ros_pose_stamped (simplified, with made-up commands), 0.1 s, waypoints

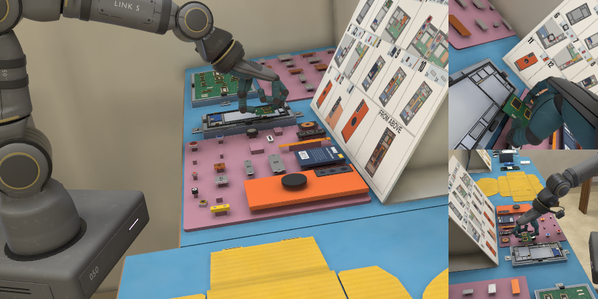R 445 224 39, 1 0 -100, 94 35 1, 19, tips 14 17 91, 14 60 92, 6 37 56. Base. Camera 667 -633 352, -32 86 -39, 95 28 -14
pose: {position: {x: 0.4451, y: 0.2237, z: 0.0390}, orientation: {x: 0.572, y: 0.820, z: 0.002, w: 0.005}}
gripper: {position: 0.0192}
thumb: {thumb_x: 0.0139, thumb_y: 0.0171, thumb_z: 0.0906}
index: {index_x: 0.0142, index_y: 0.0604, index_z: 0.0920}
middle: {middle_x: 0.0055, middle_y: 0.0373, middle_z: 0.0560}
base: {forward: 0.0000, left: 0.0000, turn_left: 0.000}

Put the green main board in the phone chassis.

pose: {position: {x: 0.4417, y: 0.2681, z: 0.0279}, orientation: {x: 0.575, y: 0.818, z: 0.005, w: 0.004}}
gripper: {position: 0.0041}
thumb: {thumb_x: 0.0136, thumb_y: 0.0194, thumb_z: 0.0900}
index: {index_x: 0.0138, index_y: 0.0576, index_z: 0.0906}
middle: {middle_x: 0.0055, middle_y: 0.0374, middle_z: 0.0558}
base: {forward: 0.0005, left: 0.0005, turn_left: 0.000}
